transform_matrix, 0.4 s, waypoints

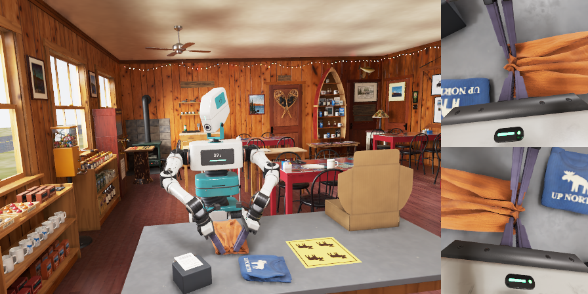R 595 -47 20, -8 46 -89, 100 0 -9, 7. L 593 22 21, -8 -46 -88, -100 0 8, 6. Base. Camera 1858 -193 672, -98 12 -13, 13 99 -4
right matrix: 0.042 0.996 -0.077 0.595 0.890 -0.002 0.455 -0.047 0.453 -0.087 -0.887 0.020; gripper: 0.007
left matrix: 0.034 -0.997 -0.076 0.593 -0.888 0.005 -0.460 0.022 0.459 0.083 -0.885 0.021; gripper: 0.006
base: 0.000 0.000 0.000

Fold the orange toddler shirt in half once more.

right matrix: 0.038 0.996 -0.077 0.587 0.890 0.001 0.457 -0.048 0.455 -0.086 -0.886 0.016
left matrix: 0.035 -0.997 -0.074 0.585 -0.891 0.002 -0.453 0.023 0.452 0.082 -0.888 0.017; gripper: 0.004
